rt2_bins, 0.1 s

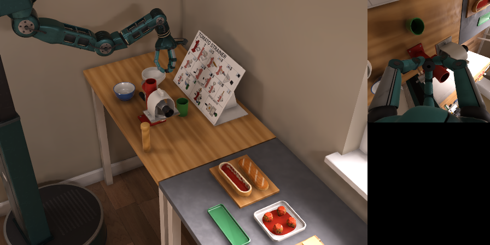R 602 -240 1091, -26 -46 -85, -76 -45 47, 21, tips 0 -18 151, 16 9 151, -18 10 151. Base. Camera -488 -1813 2335, 47 62 -63, 80 -60 0

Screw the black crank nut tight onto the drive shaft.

0 128 128 128 128 128 128 222 128 128 128 128 128 128 128 128 128 128 128 128
